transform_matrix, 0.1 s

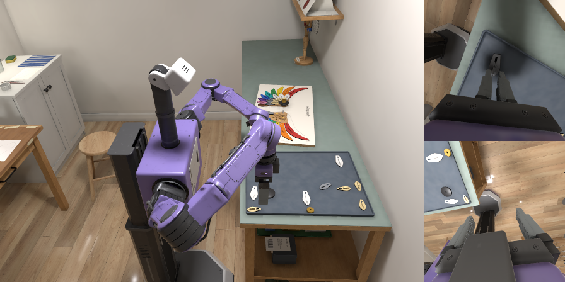R 377 -196 1151, 0 0 -100, 0 -100 0, 94. L 380 285 897, 0 0 -100, 95 31 0, 16. Base. Camera 331 -945 1893, -11 80 -59, 99 9 -6
right matrix: 1.000 0.002 0.001 0.377 0.002 -1.000 0.001 -0.196 0.001 -0.001 -1.000 1.151; gripper: 0.094
left matrix: -0.311 0.950 0.002 0.380 0.950 0.311 0.003 0.285 0.003 0.003 -1.000 0.897; gripper: 0.016
base: 0.000 0.000 0.000

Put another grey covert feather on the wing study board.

right matrix: 1.000 0.002 0.001 0.376 0.002 -1.000 0.002 -0.196 0.001 -0.002 -1.000 1.152
left matrix: -0.314 0.950 0.002 0.379 0.950 0.314 -0.001 0.284 -0.002 0.002 -1.000 0.892
